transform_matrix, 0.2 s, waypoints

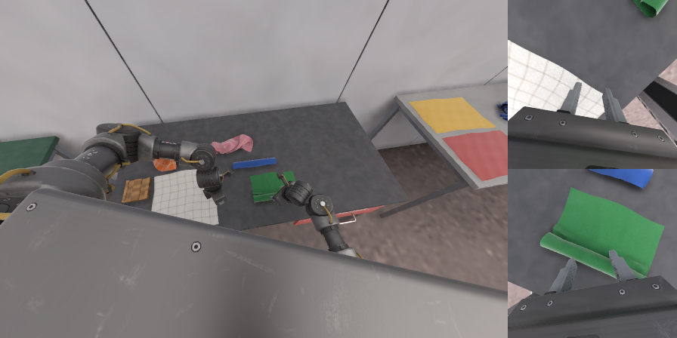R 438 -33 859, 31 32 -90, 82 -57 8, 60. L 349 227 882, 0 0 -100, -74 -67 0, 40. Base. Head 12 60. Camera 115 14 1622, 49 10 -87, 21 -98 0
right matrix: 0.482 0.821 0.306 0.438 0.760 -0.566 0.321 -0.033 0.436 0.078 -0.896 0.859; gripper: 0.060
left matrix: 0.671 -0.741 -0.001 0.349 -0.741 -0.671 0.004 0.227 -0.003 -0.002 -1.000 0.882; gripper: 0.040
base: 0.000 0.000 0.000
head: 0.210 1.048

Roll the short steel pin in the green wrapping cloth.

right matrix: 0.554 0.729 0.402 0.434 0.656 -0.679 0.329 -0.035 0.513 0.081 -0.855 0.858; gripper: 0.064
left matrix: 0.671 -0.741 -0.001 0.350 -0.741 -0.671 0.004 0.227 -0.004 -0.002 -1.000 0.881
